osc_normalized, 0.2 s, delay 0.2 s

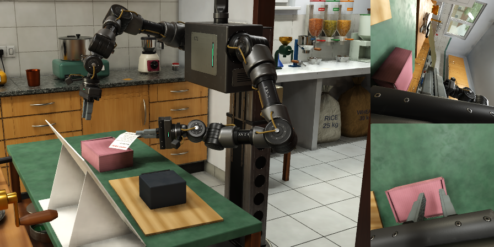R 637 -55 178, 17 1 -98, 3 -100 0, 30. L 518 200 153, 89 -44 -5, 5 0 100, 0. Base. Camera 1121 1677 618, -46 -85 -26, -88 47 0

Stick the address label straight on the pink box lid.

[0.000, 0.000, 0.000, 0.000, 0.000, 0.000, 0.46, -0.002, -0.176, -0.001, -0.006, 0.017, -0.229, 1.00, 0.000, 0.000, 0.000]
